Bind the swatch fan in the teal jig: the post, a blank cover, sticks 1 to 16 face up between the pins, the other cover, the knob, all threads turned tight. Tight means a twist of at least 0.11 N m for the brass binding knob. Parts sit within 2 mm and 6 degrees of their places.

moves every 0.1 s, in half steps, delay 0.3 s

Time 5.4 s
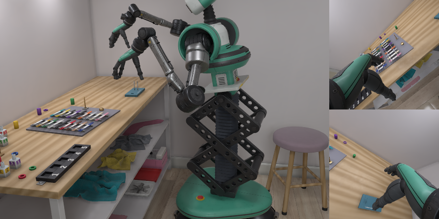C518 R432566754500600500408500540096t515488623i521606624m504606625r487607622l472604602e520547792 L456585632500600501592500460096t515512623i521394624m504394625r487393622l472396602e522602594

hold
Rm500498500
Ri498500500m500481499r500489501l500498501
Ri496500500m500456485r500458494l502476507
Ri495500500m502445462r502436467l506446496
Rm502458456r503449447l507439468
Ri498500500m502482468r502476456l504462454
Rl502488463
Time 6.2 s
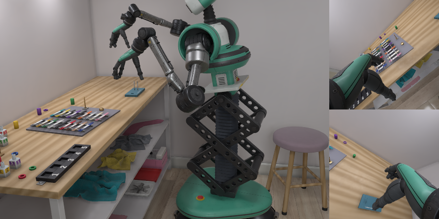C518 R432566754500600500408500540086t515488623i518605624m504573618r487578620l473590608e520547792 L456585632500600501592500460096t515512623i521394624m504394625r487393622l472396602e522602594

Rm500499494l500500483
Rm500500496r500501495l501500494
Rr500500498 B501501502
Rm500500498r500500498 B503505509
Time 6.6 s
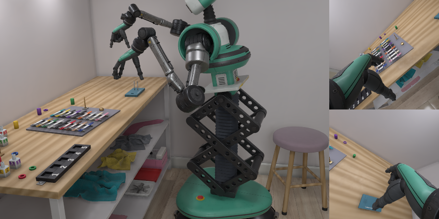C518 R432566754500600500408500540072t515488623i516605624m506544578r490539571l478539563e520547792 L456585632500600501592500460096t515512623i521394624m504394625r487393622l472396602e522602594

Rr500500498 B505510519
Rr500500498 B507516528
B510521537
B512526545
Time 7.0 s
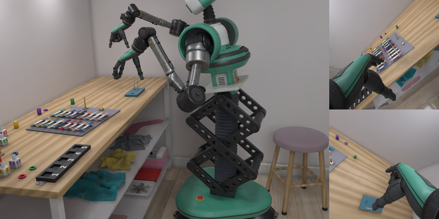C518 R430566751500600499408500538072t515488623i516605624m506544574r490540568l479539560e518547791 L457584630500600501592500462096t515512623i521394624m504394625r487393622l472396602e522602593

B514530553
B516534560
B517537566
B518540571
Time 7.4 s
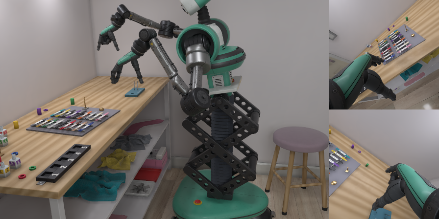C518 R417566727500600499404500527072t515488623i516605624m506544574r490540566l479539559e501547779 L457584609500600501596500473096t515512623i521394624m504394625r487393622l472396602e526601582

B519543576
R502498498 L502500498 B519545579
B520546581
B520547582
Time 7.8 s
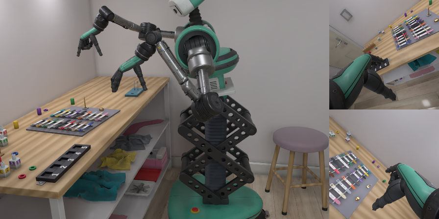C518 R400566682500600500400500507072t515488623i516605624m506544574r490540566l479539559e474547752 L463585576500600501600500493096t515512623i521394624m504394625r487393622l472396602e536602564

B520547583
B520547582
B520545580
B519543576
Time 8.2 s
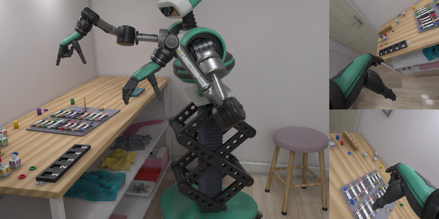C518 R392566626500600500401500483072t515488623i516605624m506544574r490540566l479539559e447547711 L480585537500600501599500517096t515512623i521394624m504394625r487393622l472396602e553602544

B518541572
B517538567
B515534561
B514530554
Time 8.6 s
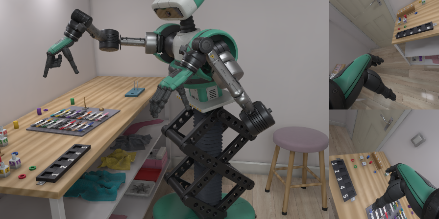C518 R399566571500600500408500460072t515488623i516605624m506544574r490540566l479539559e432547667 L504585505499600501592500539096t515512623i521394624m504394625r487393622l472396602e574602529

B512526546
B510521538
B508516529
B506511520
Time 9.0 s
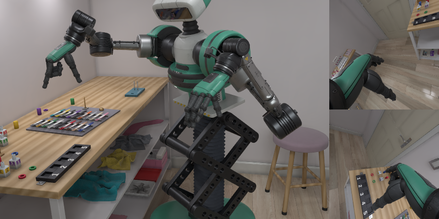C518 R412566532500600500417500445072t515488623i516605624m506544574r490540566l479539559e428547630 L527585486499600501584500555096t515512623i521394624m504394625r487393622l472396602e593602520

B503506511
hold
hold
hold
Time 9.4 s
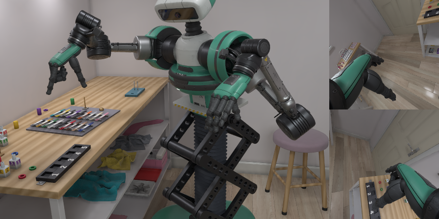C518 R420566515500600500421500439072t515488623i516605624m506544574r490540566l479539559e428547612 L538585478499600501579500561096t515512623i521394624m504394625r487393622l472396602e602602518

hold
Rr500501500
hold
hold
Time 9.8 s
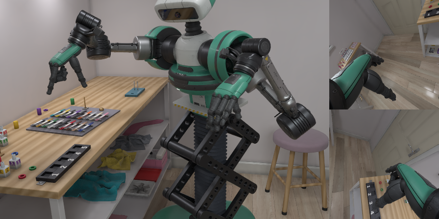C518 R420566516500600500421500438072t515488623i516605624m506544574r490540566l479539559e428547610 L538585479499600500579500561096t515512623i521394624m504394625r487393622l472396602e603602518

hold
R500494502e500490504 L500494502
R502478502e505466508 L502482500e496486500
R502460502e511440511 L502464502e496472502
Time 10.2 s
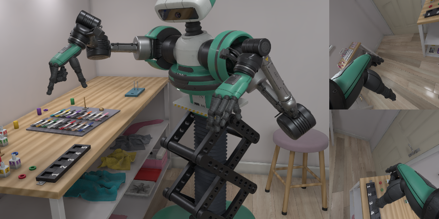C518 R420566515500600500421500438072t515488623i516605624m506544574r490540566l479539559e428547610 L538585478499600500579500561096t515512623i521394624m504394625r487393622l472396602e603602518

R504446502498500502500e515426513 L502450502498500502500e498456502
R502442502e517426511 L502444502e500450496
R500450502e515436507 L502448502e500452496
R498458500e515444507 L500456500e502454498
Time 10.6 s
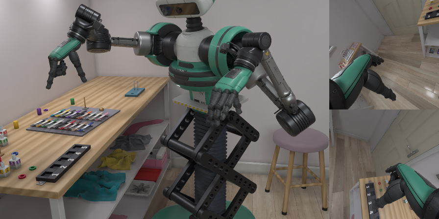C518 R420560515500600500421500438072t515488623i516605624m506544574r490540566l479539559e429540612 L538579478499600500579501561096t515512623i521394624m504394625r487393622l472396602e602598517

R498464498e512450505 L498464498e502458502
R498466498e512452503 L500464500e500462502
R500466500e512454503 L500464500e500462502
R500468500e510454503 L500468500e500464504
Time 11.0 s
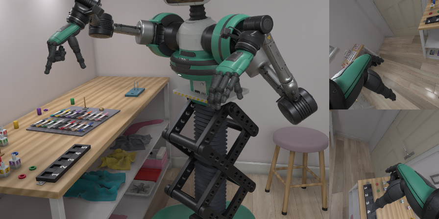C518 R420549516499600500421499438072t515488623i516605624m506544574r490540566l479539559e432526614 L539568479498600500579501561096t515512623i521394624m504394625r487393622l472396602e603588517

R500480498500500498500e508460503 L500478500502500498500e499470510
R498494498e506476501 Le499484510
hold
L498502500
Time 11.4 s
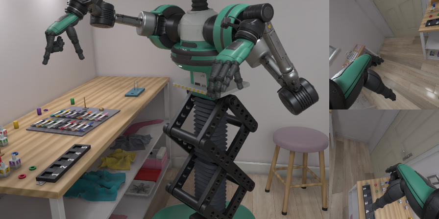C518 R420542515500600499421499438072t515488623i516605624m506544574r490540566l479539559e435515614 L539561479499600500579501561096t515512623i521394624m504394625r487393622l472396602e603580517

hold
hold
hold
R504500500500500498500
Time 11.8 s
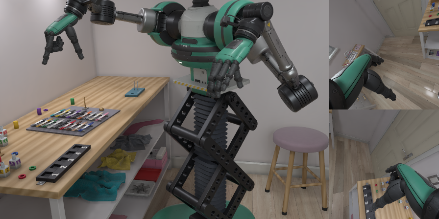C518 R420542515501600500421500438072t515488623i516605624m506544574r490540566l479539559e436513614 L538561478500600501579500561096t515512623i521394624m504394625r487393622l472396602e603578518

R512506495497498494500
R521512488493498487500
R529516481488498479500
R538520477484496473500
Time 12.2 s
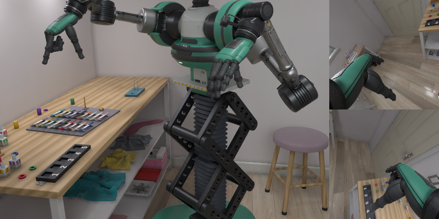C518 R420542515502600499421501438072t515488623i516605624m506544574r490540566l479539559e436513614 L538561479499600501579500561096t515512623i521394624m504394625r487393622l472396602e603578518

R550522474481496466500
R558520471476498458500
R562516471474500452500
R566510470471502444500
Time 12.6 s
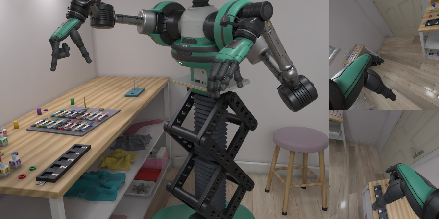C518 R428546510518598490424508436072t515488623i516605624m506544574r490540566l479539559e435517614 L538561478499600501579500561096t515512623i521394624m504394625r487393622l472396602e603578518

R566498472468504436500e495568508
R560486475468508428500e497576512
R550472480465510421500e499578516
R535462487465514415500e502582522
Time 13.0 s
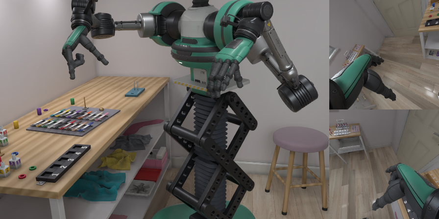C518 R443549503552581472429523433072t515488623i516605624m506544574r490540566l479539559e433526616 L538561478499600501579500561096t515512623i521394624m504394625r487393622l472396602e603578518

R512448497466518411500e508584527
R487442507468522404500
R456440520467524398500
R423448535467528394500
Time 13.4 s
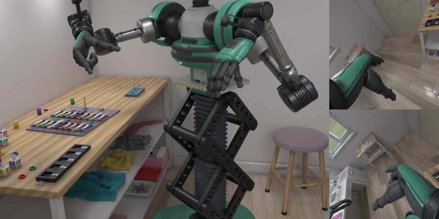C518 R454540498582529451443545431072t515488623i516605624m506544574r490540566l479539559e433543619 L538561478499600501579500561096t515512623i521394624m504394625r487393622l472396602e603578518

R390460552469530392500
R363476570468532390500
R341500590466536388500
R325528613466538388500
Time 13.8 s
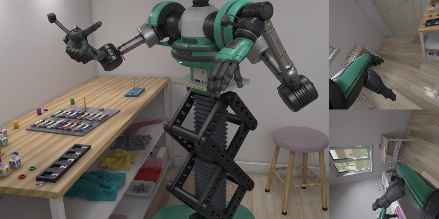C518 R441525503565457438471561427072t515488623i516605624m506544574r490540566l479539559e436561627 L538561478499600501579500561096t515512623i521394624m504394625r487393622l472396602e603578518

R319556636466538390500
R323584658465540395500
R335608677463544399500
R354626695462546403500
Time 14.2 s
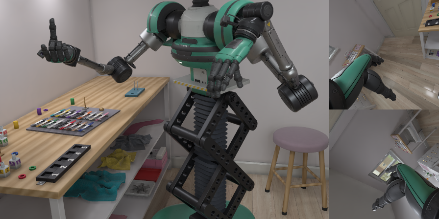C518 R404526524494417445499555417072t515488623i516605624m506544574r490540566l479539559e445577640 L538561478499600501579500561096t515512623i521394624m504394625r487393622l472396602e603578518

R378638711460548407500
R399646727458552409500
R423646744452556412500
R448642759442562415500e567506577
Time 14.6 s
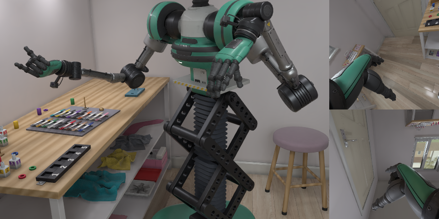C518 R367550564424438479503529404072t515488623i516605624m506544574r490540566l479539559e458589656 L538561478499600501579500561096t515512623i521394624m504394625r487393622l472396602e603578518

R473630767433568417500e561494575
R500612759423572424500e552486570
R524588735418574433500e545482560
R542566703417574443500e537478553
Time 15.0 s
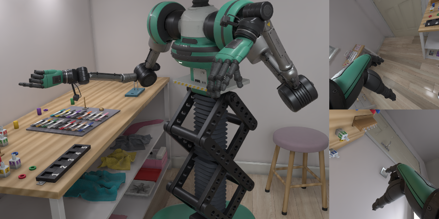C518 R352584619404499529471500404072t515488623i516605624m506544574r490540566l479539559e472592674 L538561479499600501579500561096t515512623i521394624m504394625r487393622l472396602e603578518

R551544672420572453500e530474548
R557526644426570462500e524474542
R560512615435566467500e519474538
R560500591441560473500e517474535
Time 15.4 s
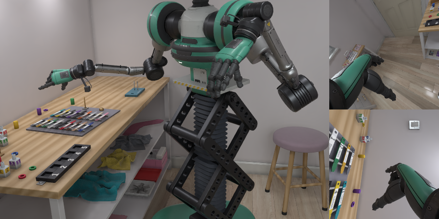C518 R359604668442564551423476441072t515488623i516605624m506544574r490540566l479539559e482587688 L538561479499600501579500561096t515512623i521394624m504394625r487393622l472396602e603578518

R554492572448554478500e515474531
R549486556454548482500e513474529
R544484542462542483500e508476525
R537482531469534487500e506478520
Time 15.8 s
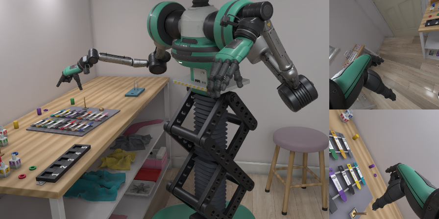C518 R373607690479593531402480493072t515488623i516605624m506544574r490540566l479539559e487582697 L538561479499600501579500561096t515512623i521394624m504394625r487393622l472396602e603578518

R530482524475528488500e505482516
R523484516481522492500e503486512
R517490511487516493500e503490510
R510494505494508497500e501494506
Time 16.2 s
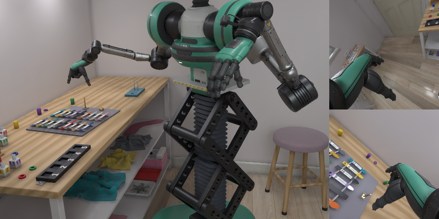C518 R383604698495600508403493525072t515488623i516605624m506544574r490540566l479539559e490577702 L538561479499600501579500561096t515512623i521394624m504394625r487393622l472396602e603578518

R504496504498504498500e500496502
hold
hold
hold
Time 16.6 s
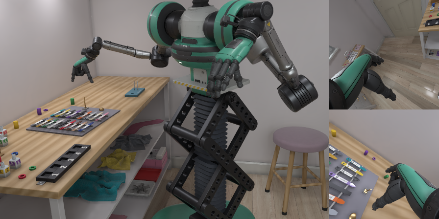C518 R386602700500600500406500535072t515488623i516605624m506544574r490540566l479539559e491574704 L538561479499600501579500561096t515512623i521394624m504394625r487393622l472396602e603578518

R500520498t500502500i500499500
R500540498500498500500t500507502i500493502
R500554500t500512501i500489501
R498554502t500515501i500485501
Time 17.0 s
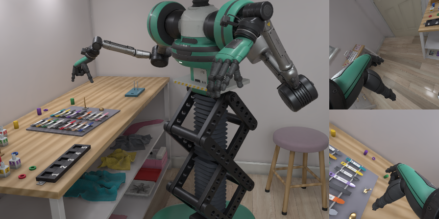C518 R386602700500600500407500536072t515488623i516605624m506544574r490540566l479539559e491574704 L538561479499600501579500561096t515512623i521394624m504394625r487393622l472396602e603578518

R498542500i500488500
R500526500t500510500i500488500
R502514500t500511500i500488500
R500506500t500512500i500488500
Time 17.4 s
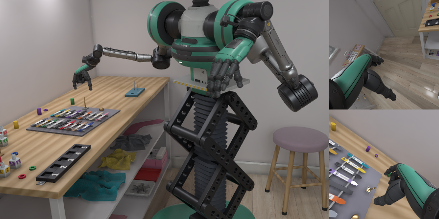C518 R386613700500600500406500535050t515502625i516591625m506544574r490540566l479539559e492577702 L538561479499600501579500561096t515512623i521394624m504394625r487393622l472396602e603578518

R500502500t500510500i500488500
Rt500509500i500488500
Rt500509500i500489500
Rt500510500i499495500
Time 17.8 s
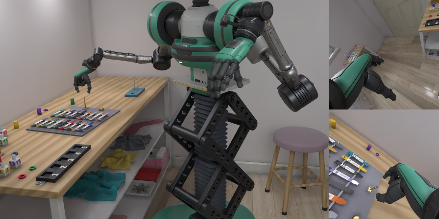C518 R386616700500600500406500535031t515515625i516577626m506544574r490540566l479539559e493578702 L538561479499600501579500561096t515512623i521394624m504394625r487393622l472396602e603578518

Rt500501499i500498499
R500502500t500502499i500495499m500500498r500500498l500501499
R500510498t500503500i500497500m500500501r500499500l500501500
R502524496500498500500t500504500m500500501r500499500
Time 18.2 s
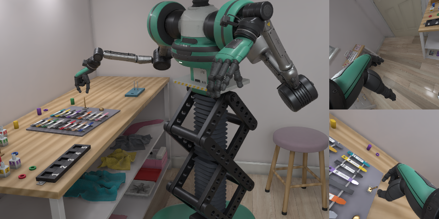C518 R386616700500600500406500535014t515525625i515566626m506544574r490540566l479539559e493578702 L538561479499600501579500561096t515512623i521394624m504394625r487393622l472396602e603578518

R504542498t500504500r500500501l500500501
R502552498500498500500i500498500
R502546498i500497499m500500498r500501498l500500499
R500532500i500499500m500500499r500501500l500499500e502502500
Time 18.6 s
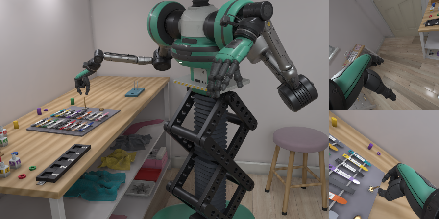C518 R386620699500600500406500534010t515528624i516563625m506543574r490540566l479540559e493578701 L538561479499600501579500561096t515512623i521394624m504394625r487393622l472396602e603578518

R500518500t500502500i500498500m500500499r500500499l500500499
R500508500i500502500m500500501r500500501l501500501
hold
hold
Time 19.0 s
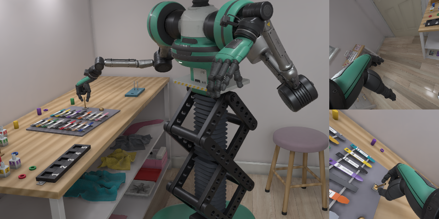C518 R386628699500600500406500533008t515529624i516561625m506544573r490541565l478539559e494580700 L538561479499600501579500561096t515512623i521394624m504394625r487393622l472396602e603578518

R500500500t500502500i500498500
Rt500504500
hold
Rt499504500i500497500
Rt499504500i500497500
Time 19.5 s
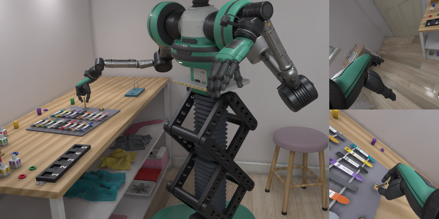C518 R386629699500600500406500533006t516532624i516562625m506544574r490541566l479539560e494580700 L538561479499600501579500561096t515512623i521394624m504394625r487393622l472396602e603578518

Ri500497500
Ri500499500l500500499
Rt500502499i500498499m500500498r500500498l500500498
Rm500500497r500500497
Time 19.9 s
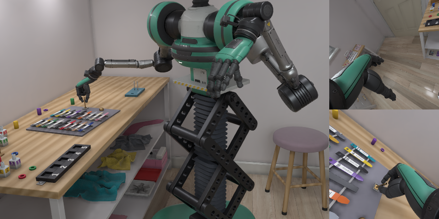C518 R386629699500600500406500533000t515536624i516558625m506544574r490541566l479539560e494580700 L538561479499600501579500561096t515512623i521394624m504394625r487393622l472396602e603578518

Ri500498500l500500498
Rm500500498r500500498
Rl500500499
hold
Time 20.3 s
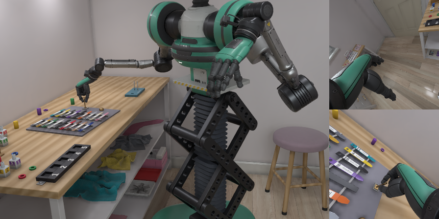C518 R386629699500600500406500533000t515538624i516557625m506544573r490541564l479539558e494580700 L538561479499600501579500561096t515512623i521394624m504394625r487393622l472396602e603578518

hold
hold
Rt500501500i500499500
Rt500499500i500501500
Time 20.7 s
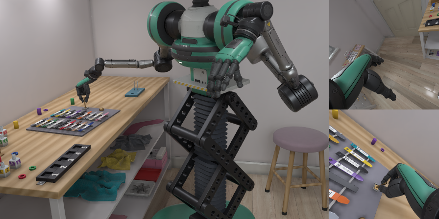C518 R386629699500600500406500533000t515538624i516556625m506544571r490540563l479539557e494580700 L538561479499600501579500561096t515512623i521394624m504394625r487393622l472396602e603578518

Rt500498500i500502500
Rt500498500i500503500
Rt500497500
Ri499503500m500500502r500500501l500500501
Rr500500502l500500502
